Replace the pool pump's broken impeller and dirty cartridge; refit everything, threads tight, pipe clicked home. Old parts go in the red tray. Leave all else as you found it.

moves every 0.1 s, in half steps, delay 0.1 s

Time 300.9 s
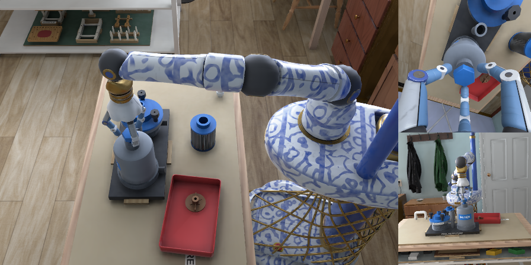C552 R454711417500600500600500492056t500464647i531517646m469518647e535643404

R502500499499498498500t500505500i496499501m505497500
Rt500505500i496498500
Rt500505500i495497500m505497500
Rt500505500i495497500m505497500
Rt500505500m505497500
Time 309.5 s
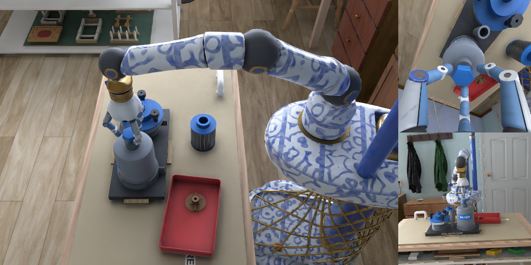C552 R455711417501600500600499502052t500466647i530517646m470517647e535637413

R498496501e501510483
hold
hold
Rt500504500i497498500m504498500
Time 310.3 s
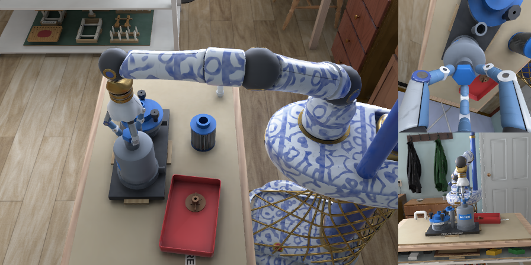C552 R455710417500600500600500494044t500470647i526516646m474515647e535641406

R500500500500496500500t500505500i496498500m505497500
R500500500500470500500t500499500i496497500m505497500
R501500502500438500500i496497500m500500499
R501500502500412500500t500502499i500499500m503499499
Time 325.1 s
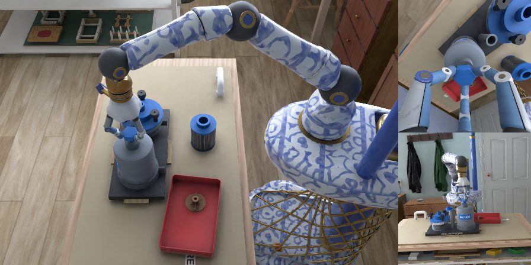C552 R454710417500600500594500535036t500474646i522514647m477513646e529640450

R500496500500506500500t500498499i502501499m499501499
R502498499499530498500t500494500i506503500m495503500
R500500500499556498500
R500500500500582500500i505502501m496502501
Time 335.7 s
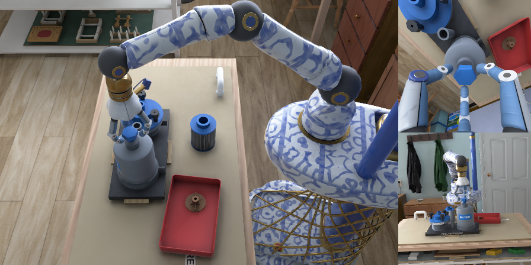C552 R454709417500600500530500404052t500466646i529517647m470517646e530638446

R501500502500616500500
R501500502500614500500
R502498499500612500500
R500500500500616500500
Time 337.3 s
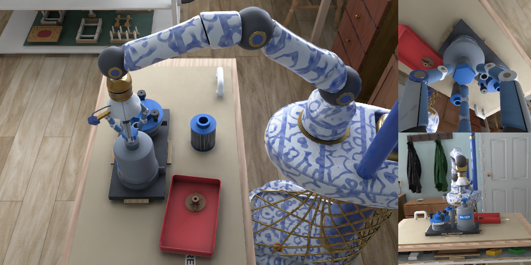C552 R454709417500600500483500598052t500466646i529517647m470517646e533633432

hold
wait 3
R499500498
hold
hold
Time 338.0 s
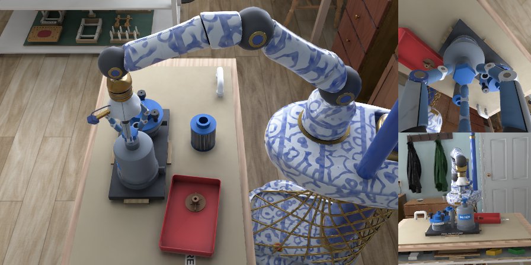C552 R454709417500600500484500599052t500466646i529517647m470517646e533633432

hold
Rt500504500i496498500m503498500
R497500499498498501500t500505500i495497500m504498500
hold
R500500500t500505500i495497500m504498500
Rt500505500i495497500m504498500
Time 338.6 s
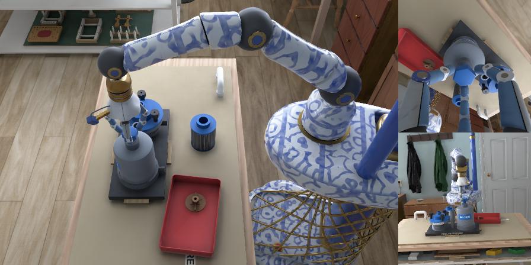C552 R454709417500600500483500599043t500471646i525514647m474515646e533633432

R500500500500496500500i495497500m504498500
R500500500502470499500t500499500i498499500m504498500
R500500500502440499500t500504499i495497498m504498499
R500500500500412500500t500512495i486491493m513492494
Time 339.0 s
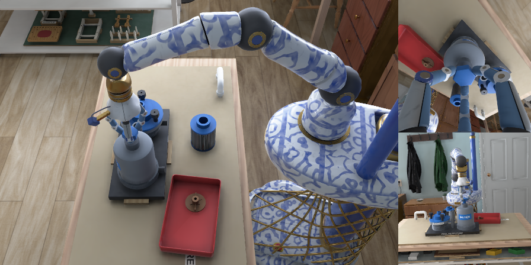C552 R454709417500600500473500596037t500473647i522513647m476514647e533634432

R500498500500394500500t500520491i477486487m522488488
R501498502500388500500t500521490i476484485m525487486
R501498502500384500500
R501498502500386500500t500520491
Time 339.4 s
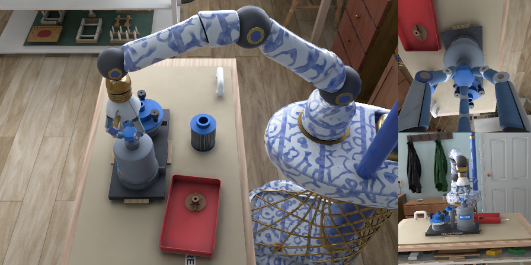C552 R454709416500600500414500551033t500475646i520513646m477512646e532634435

R501498502500386500500m524488487
R500498500500386500500
R500500500500386500500
R499500503500386500500
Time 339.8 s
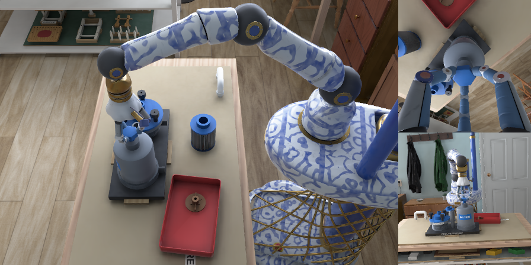C552 R454709416500600500406500467033t500475646i520512646m478512646e532635439

R499500503501386502500e495508523
R498500501501386502500
R498498501500386500500
R498498501500386500500
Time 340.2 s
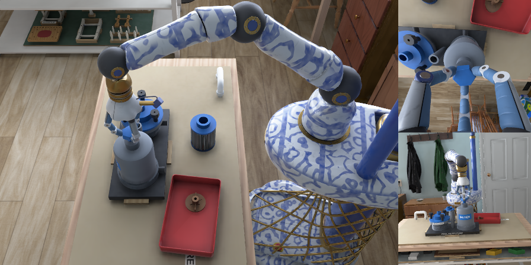C552 R454709416500600500465500406033t500475646i520512646m478512646e530637443

R498500501501388502500
R500500500501386502500
R498500501500386500500
R497500499500386500500e491516518
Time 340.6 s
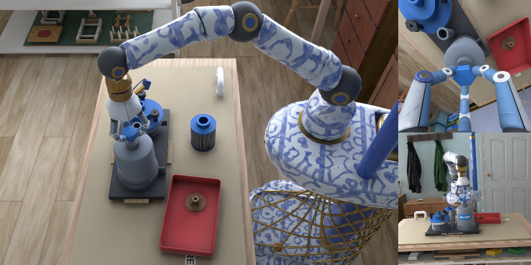C552 R454709417500600500550500413033t500475646i520512646m478513646e529639447

R499500498501386502500i477484485
R499500498501386502500
R499500498500388500500
R500500500500404500500
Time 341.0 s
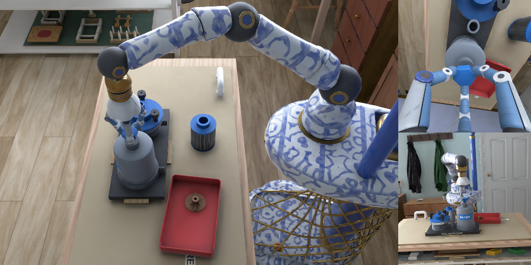C552 R454709416500600500599500483033t500475646i521512646m479513646e528642450

R500498500500422500500
R499496498500456500500
R500494500500486500500
hold
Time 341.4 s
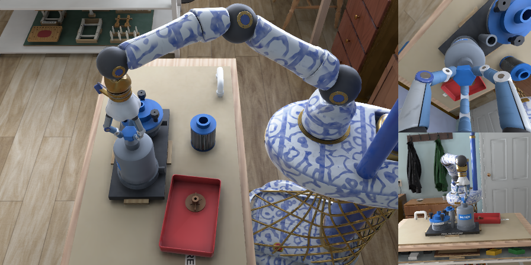C552 R454709416500600500592499539033t500475646i521512646m478513646e527643451

hold
hold
R501478496498502501500
R501460491498506501500i477484487m522487488
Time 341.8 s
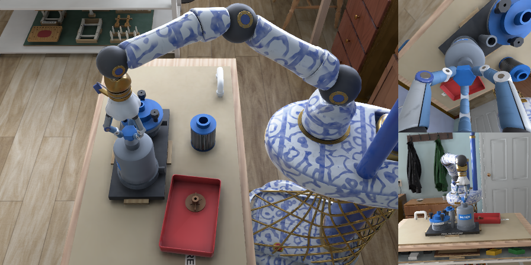C552 R454708416500600500592500539033t500475646i521512646m478513646e528643451

R501466472500516500500
R501482451500528500500e493506465
R501508432500540500500e489514459
R504532421500550500500
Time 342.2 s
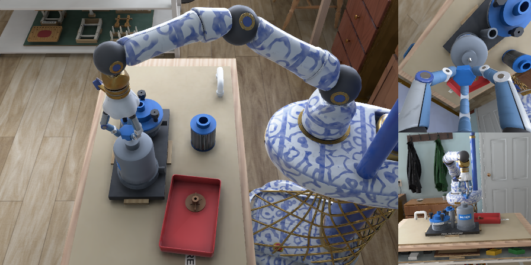C552 R454702408500600500597500524033t500475646i521512646m478513646e527643444

R503550419500556500500
R504558421500558500500
R503568425500558500500
R501574432500558500500t500519492i478484487
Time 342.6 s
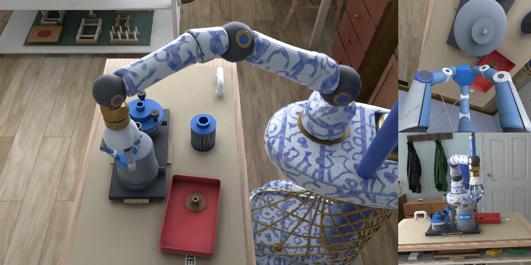C552 R455712393500600500599500487033t500475646i521512646m478513646e524647435

R501580439498558501500
R502584447498556501500
R501588458500550500500
R501590466500542500500
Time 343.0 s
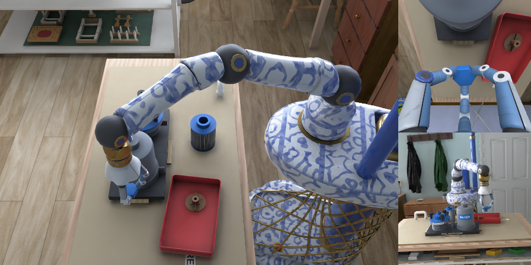C552 R456729379501600500584499446033t500475646i521512646m478513646e522656425

R501588479499528503500
R501586491499514503500
R499574498
R497560499
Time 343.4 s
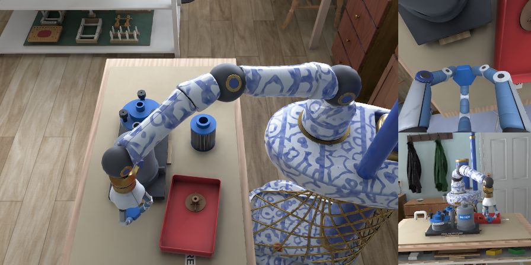C552 R456750374500600500570500428033t500475646i521512646m478513646e520666420

R500544500500500500500
R501526502
R501510502
hold
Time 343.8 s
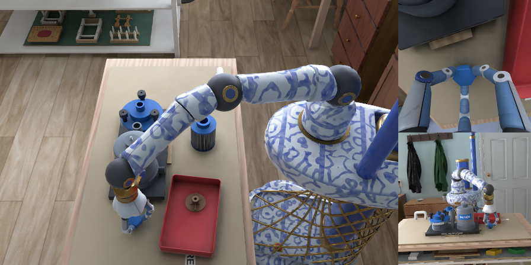C552 R456760374500600500570500428033t500475646i521512646m478513646e519672419

R500502500
hold
Rt500514494i483488491m517490492
Rt500505499i494496498m506497498
R500500500500502500500t500499500i501500500m499500500
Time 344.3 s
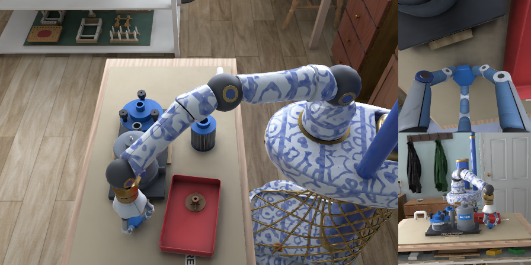C552 R456760374500600500570500428033t500475646i521512646m478513646e519672419

Rt500499500i501500500m499501500
Rt500498500i501501500m499501500
Rt500498500i502501500m498501500
R500498500t500494500i506503500m495503500
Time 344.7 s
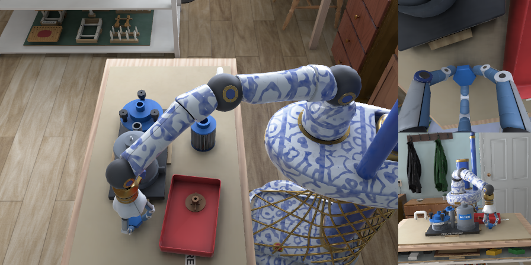C552 R456760374500600500569500428038t500472646i523513647m476514646e519672419

R500480500500498500500t500492500i508505500m493504500
R501458502t500494500e501478510
R503438501e502470512
R501426502500502500500
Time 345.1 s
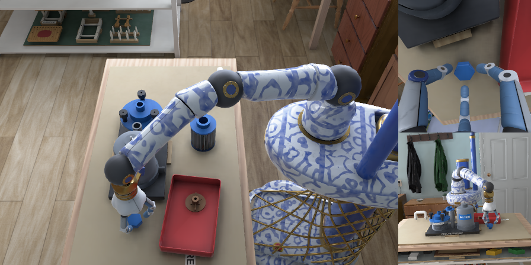C552 R456754374500600500570500428053t500465647i530517647m470518646e519669420

R500418506500506500500
R501414515500512500500
R500410527499522498500
R500410538499532498500
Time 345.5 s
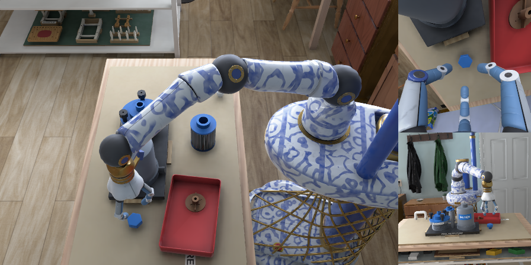C552 R456735376500600500564500423055t500465647i531518647m469518646e521659423

R500410546500536500500
R499414555502538499500
R498426566501538497500
R500438576499538498500
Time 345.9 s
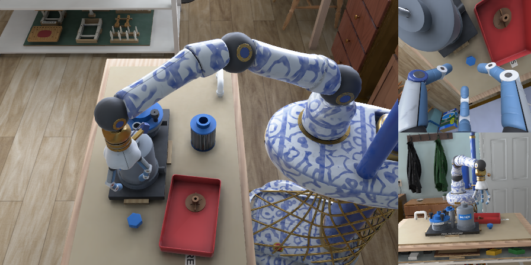C552 R455714389500600500537500407055t500465647i531518647m469518646e525646430

R499450589499538498500
R499464589500538500500
R498482578500534500500
R499496568501526497500
